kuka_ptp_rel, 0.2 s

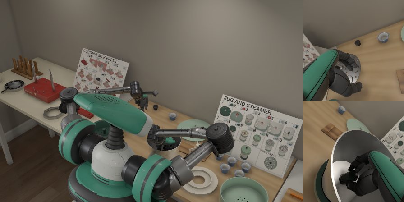R joints 125 26 -110 130 63 -79 109, 412 4 85, -1 1 -100, 100 1 -1, 20, tips 15 28 124, 24 63 125, 6 63 125, -10 42 56, -22 42 51. L joints 114 59 -95 106 62 -82 75, 585 265 146, -1 0 -100, -90 -43 1, 38, tips 15 -20 124, 24 -73 125, 6 -74 125, -10 -40 66, -21 -39 60. Torso joints 178. Base. Camera -666 -752 1234, 67 51 -54, 60 -80 -2

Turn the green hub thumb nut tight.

R: PTP_REL {A1 -0.51, A2 -8.19, A3 1.46, A4 -7.17, A5 9.54, A6 -11.68, A7 18.69}
R: GRIP(5.3)
L: PTP_REL {A1 0.21, A2 0.08, A3 0.12, A4 0.12, A5 0.11, A6 -0.19, A7 -0.05}
L: GRIP(38.2)
SET_torso({t1 -1.2})
